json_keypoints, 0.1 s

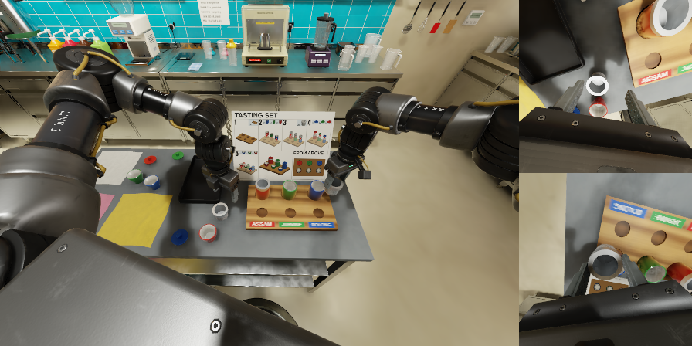R 591 -87 149, -1 0 -100, -71 70 0, 56. L 425 264 132, 0 -1 -100, -22 -98 1, 76. Base. Head 20 49. Camera 125 28 653, 62 23 -75, 34 -94 0
{"right": {"points": [591.4, -86.8, 268.8, 618.0, -114.0, 148.7, 563.6, -60.3, 148.9]}, "left": {"points": [425.6, 264.9, 251.8, 414.6, 217.5, 132.1, 435.6, 310.7, 131.4]}, "base": [0.0, 0.0, 0.000], "head": [0.349, 0.851]}

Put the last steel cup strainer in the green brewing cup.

{"right": {"points": [604.8, -57.0, 268.5, 631.1, -82.8, 148.6, 579.3, -31.7, 148.4]}, "left": {"points": [405.2, 281.7, 247.2, 393.7, 234.5, 127.5, 414.6, 327.7, 126.8]}, "base": [-0.1, 0.0, 0.000]}
